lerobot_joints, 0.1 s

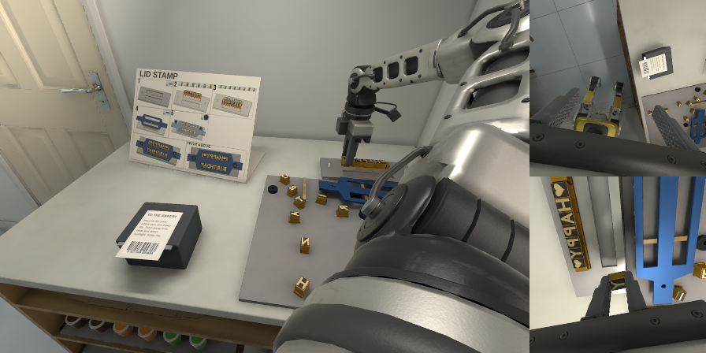R joints 20 114 -54 75 -58 68 -72, 233 -675 938, 0 1 -100, -58 81 0, 21. L joints 150 -12 -130 45 -16 106 -135, 402 -42 1276, 0 0 -100, 0 -100 0, 110. Torso joints 389. Base. Head -55 35. Camera 91 -72 1279, 47 -67 -58, -82 -58 0
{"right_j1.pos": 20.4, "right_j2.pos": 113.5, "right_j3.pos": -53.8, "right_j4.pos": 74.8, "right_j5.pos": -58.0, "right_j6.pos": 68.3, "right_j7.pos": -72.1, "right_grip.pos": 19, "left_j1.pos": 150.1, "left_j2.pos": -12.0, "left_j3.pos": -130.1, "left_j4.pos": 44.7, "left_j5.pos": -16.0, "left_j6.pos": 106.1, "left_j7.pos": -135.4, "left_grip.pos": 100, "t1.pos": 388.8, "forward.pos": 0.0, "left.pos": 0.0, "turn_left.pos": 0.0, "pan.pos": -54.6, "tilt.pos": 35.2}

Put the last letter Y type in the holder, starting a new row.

{"right_j1.pos": 19.5, "right_j2.pos": 111.1, "right_j3.pos": -54.7, "right_j4.pos": 69.4, "right_j5.pos": -57.1, "right_j6.pos": 67.8, "right_j7.pos": -69.2, "right_grip.pos": 11, "left_j1.pos": 150.1, "left_j2.pos": -12.0, "left_j3.pos": -130.1, "left_j4.pos": 44.8, "left_j5.pos": -16.0, "left_j6.pos": 106.1, "left_j7.pos": -135.4, "left_grip.pos": 100, "t1.pos": 388.8, "forward.pos": 0.1, "left.pos": 0.0, "turn_left.pos": 0.0, "pan.pos": -54.6, "tilt.pos": 35.2}
